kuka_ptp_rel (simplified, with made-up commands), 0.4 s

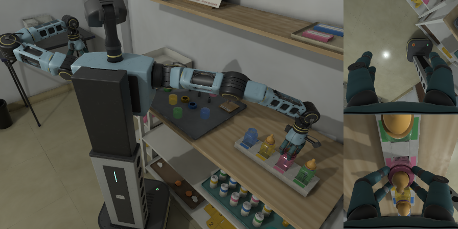R joints 62 119 -114 44 136 -70 138, -29 -780 122, 0 0 -100, -72 69 0, 42, tips 19 -29 131, 19 30 131, -19 27 130, -19 -24 130. L joints 21 106 -2 128 -66 95 -54, 329 342 289, 0 0 -100, 0 -100 0, 112, tips 19 66 131, 19 -66 131, -19 -66 131, -19 66 131. Torso joints 721. Base. Camera -808 -388 893, 77 13 -62, 17 -99 0

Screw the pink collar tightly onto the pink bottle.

R: PTP_REL {A1 -0.05, A2 0.06, A3 0.08, A4 0.12, A5 -0.06, A6 0.02, A7 0.06}
R: GRIP(51.5)
R: SET_thumb({thumb_x 0.0, thumb_y -17.1, thumb_z 2.1})
R: SET_index({index_x 0.0, index_y 22.5, index_z 4.2})
R: SET_middle({middle_x 0.0, middle_y 22.3, middle_z 4.3})
R: SET_ring({ring_x 0.0, ring_y -19.6, ring_z 4.2})
